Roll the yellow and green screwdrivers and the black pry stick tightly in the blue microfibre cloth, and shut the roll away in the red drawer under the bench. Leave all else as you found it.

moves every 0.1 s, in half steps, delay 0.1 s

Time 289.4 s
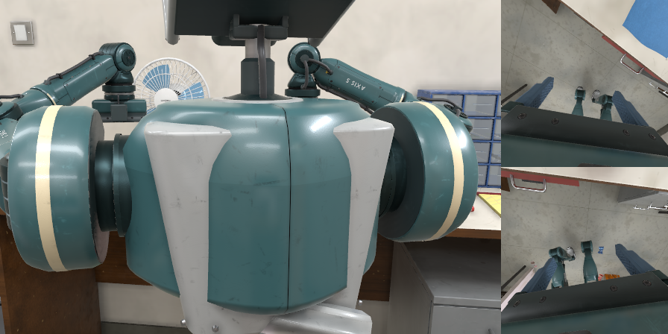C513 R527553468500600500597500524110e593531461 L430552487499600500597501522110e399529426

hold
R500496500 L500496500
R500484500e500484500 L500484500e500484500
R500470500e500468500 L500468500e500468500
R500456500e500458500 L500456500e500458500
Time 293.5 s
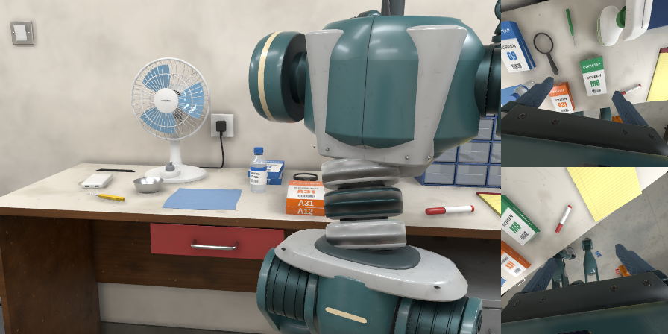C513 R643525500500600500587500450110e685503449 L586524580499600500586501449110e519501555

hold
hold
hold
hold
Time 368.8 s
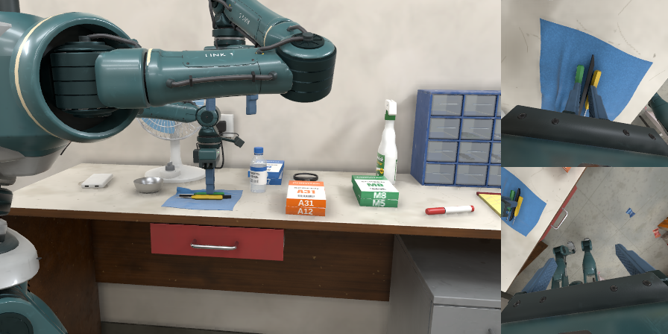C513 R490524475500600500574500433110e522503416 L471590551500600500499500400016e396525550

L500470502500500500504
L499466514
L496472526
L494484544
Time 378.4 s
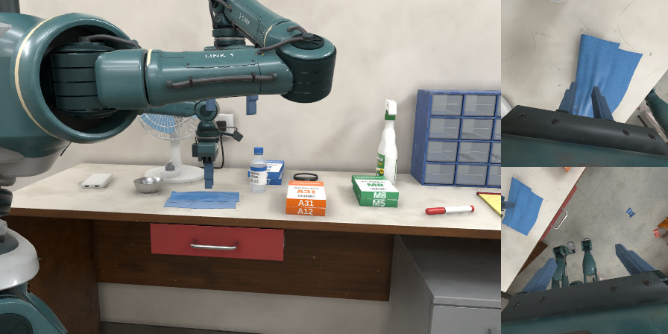C513 R490524475500600500574500433110e521503416 L470585552500600500501500400028e395523551

hold
hold
hold
L498506508500500500460
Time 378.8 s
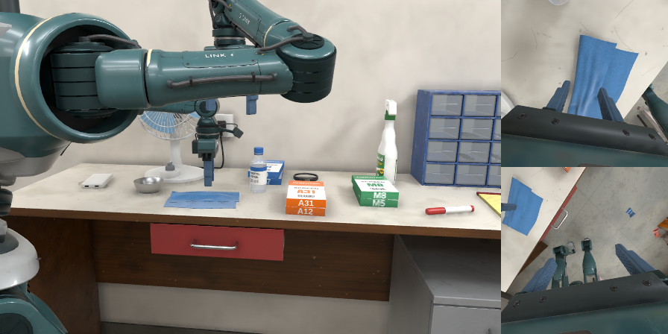C513 R490524475500600500574500433110e521503416 L470583551500600500501500400052e394522551

L499512516500500500460
L500512518500500500460
L501510515
L500506508500500500460
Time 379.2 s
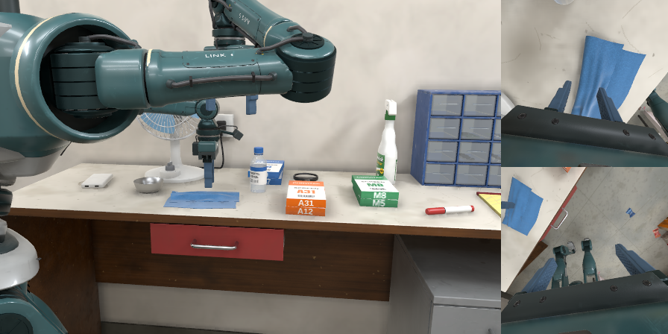C513 R490524476500600500574500433110e521503416 L470585554500600500501500400049e395522551

L499504504500500500460
L500510502
L500520502
L500524500
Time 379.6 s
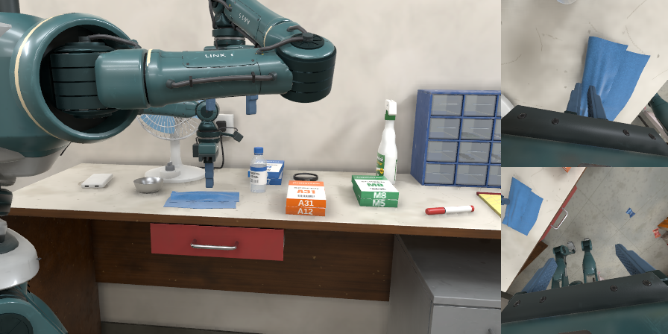C513 R490524475500600500574500433110e521503416 L470587555500600500501500400008e395523551

L500522500
L499512494
L499504485
L500504482
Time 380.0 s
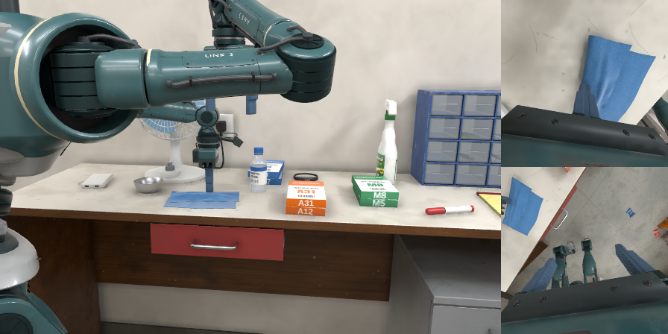C513 R490524475500600500574500433110e521503416 L470590554501600500501500400000e395525550

L500504482
L500504482
L498502481500500502540
L498488489500500502540
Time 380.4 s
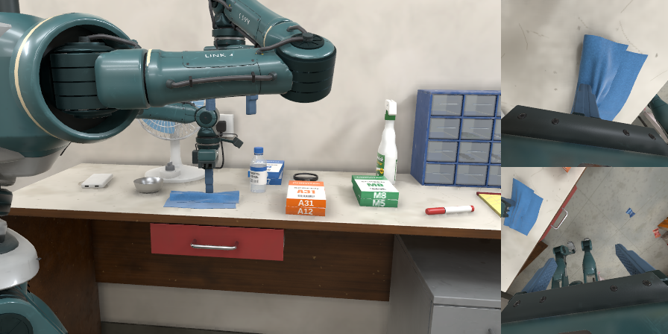C513 R490524475500600500574500433110e521503416 L470590551501600500501500400000e395525550

L501474496500500500540
L502464502500500500540
L499468506500500500536
L499480504
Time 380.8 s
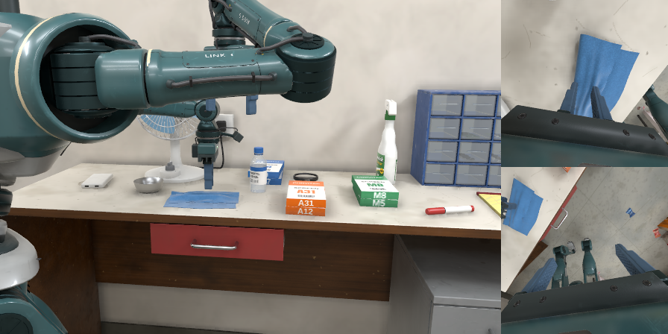C513 R490524475500600500574500433110e521503416 L470584550500600500501500400030e395523550

hold
hold
hold
L500516500500500500503
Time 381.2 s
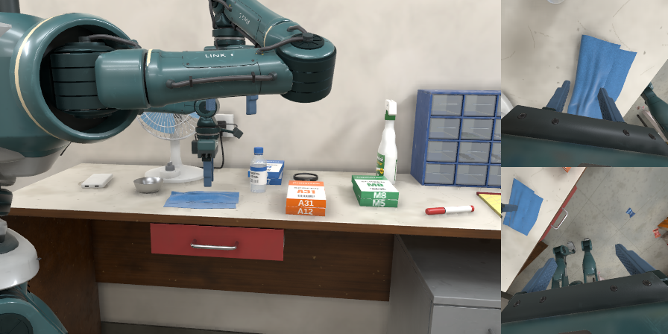C513 R490524475500600500574500433110e521503416 L470583550500600500501500400053e394522551

L500530500
L500536500
L500532500
L500528500
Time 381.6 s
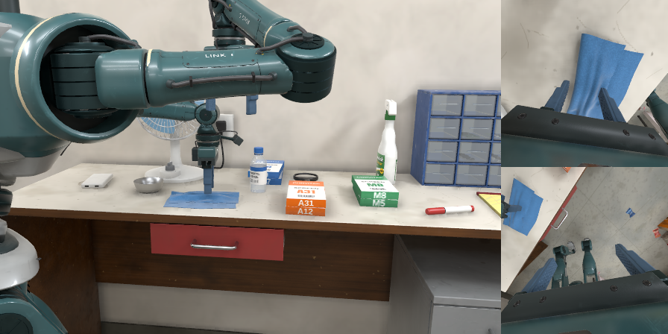C513 R490524475500600500574500433110e521503416 L470589550500600500501500400056e395525550

L500524500e503504497
hold
L500502500
hold
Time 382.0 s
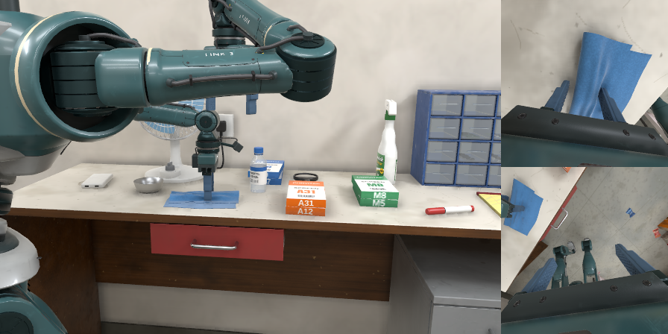C513 R490524475500600500574500433110e522503416 L470593550500600500501500400056e395526549

L500500500500500500497
hold
L500500500500500500497
hold
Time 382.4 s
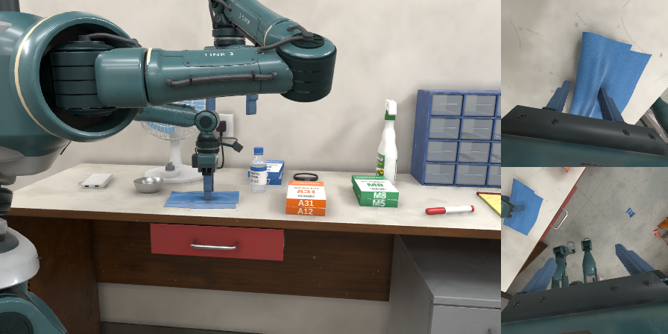C513 R490524475500600500574500433110e522503416 L470593550500600500501500400050e395526549

L500500500500500500497
hold
L500500500500500500497
hold
